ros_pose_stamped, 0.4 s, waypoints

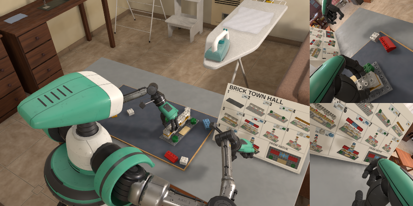R 557 -290 102, 1 0 -100, 98 -22 0, 19, tips 17 23 106, 17 70 108, 6 43 74, -10 40 66, -21 39 60. L 490 86 68, 0 0 -100, -16 99 0, 26, tips 16 -26 124, 24 -66 125, 7 -67 125, -10 -43 56, -22 -42 51. Base. Camera -217 -744 1148, 46 61 -64, 75 -65 -8
right_pose: {position: {x: 0.5574, y: -0.2897, z: 0.1022}, orientation: {x: 0.779, y: 0.626, z: 0.003, w: 0.001}}
right_gripper: {position: 0.0186}
right_thumb: {thumb_x: 0.0171, thumb_y: 0.0233, thumb_z: 0.1063}
right_index: {index_x: 0.0168, index_y: 0.0702, index_z: 0.1081}
right_middle: {middle_x: 0.0063, middle_y: 0.0435, middle_z: 0.0741}
right_ring: {ring_x: -0.0095, ring_y: 0.0404, ring_z: 0.0665}
right_little: {little_x: -0.0214, little_y: 0.0392, little_z: 0.0600}
left_pose: {position: {x: 0.4901, y: 0.0862, z: 0.0677}, orientation: {x: 0.081, y: -0.997, z: 0.002, w: 0.002}}
left_gripper: {position: 0.0258}
left_thumb: {thumb_x: 0.0156, thumb_y: -0.0257, thumb_z: 0.1242}
left_index: {index_x: 0.0239, index_y: -0.0664, index_z: 0.1252}
left_middle: {middle_x: 0.0065, middle_y: -0.0667, middle_z: 0.1251}
left_ring: {ring_x: -0.0099, ring_y: -0.0432, ring_z: 0.0555}
left_little: {little_x: -0.0217, little_y: -0.0415, little_z: 0.0506}
base: {forward: 0.0000, left: 0.0000, turn_left: 0.000}

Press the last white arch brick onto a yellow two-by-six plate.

right_pose: {position: {x: 0.5580, y: -0.2895, z: 0.1018}, orientation: {x: 0.779, y: 0.627, z: 0.002, w: 0.001}}
right_gripper: {position: 0.0188}
right_thumb: {thumb_x: 0.0176, thumb_y: 0.0228, thumb_z: 0.1067}
right_index: {index_x: 0.0169, index_y: 0.0709, index_z: 0.1081}
right_middle: {middle_x: 0.0062, middle_y: 0.0434, middle_z: 0.0748}
right_ring: {ring_x: -0.0095, ring_y: 0.0404, ring_z: 0.0666}
right_little: {little_x: -0.0213, little_y: 0.0392, little_z: 0.0600}
left_pose: {position: {x: 0.4899, y: 0.0867, z: 0.0569}, orientation: {x: 0.081, y: -0.997, z: 0.000, w: 0.003}}
left_gripper: {position: 0.0109}
left_thumb: {thumb_x: 0.0178, thumb_y: -0.0532, thumb_z: 0.1147}
left_index: {index_x: 0.0221, index_y: -0.0532, index_z: 0.1213}
left_middle: {middle_x: 0.0052, middle_y: -0.0540, middle_z: 0.1201}
left_ring: {ring_x: -0.0102, ring_y: -0.0426, ring_z: 0.0557}
left_little: {little_x: -0.0210, little_y: -0.0407, little_z: 0.0512}
